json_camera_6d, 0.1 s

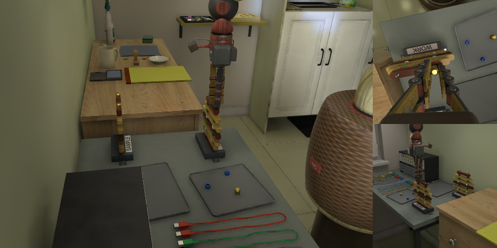R 94 -76 1021, -2 89 46, 5 46 -89, 13. Base. Camera 1384, 3 -89 -46
{"arm": {"position": [0.094, -0.076, 1.021], "rotation": [0.998, -0.003, 0.055, 0.050, 0.461, -0.886], "gripper": 0.013}, "base": [0.000, 0.000, 0.000]}

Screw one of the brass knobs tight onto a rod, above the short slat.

{"arm": {"position": [0.094, -0.075, 1.021], "rotation": [0.999, 0.001, 0.051, 0.045, 0.463, -0.885], "gripper": 0.028}, "base": [0.000, 0.000, 0.000]}
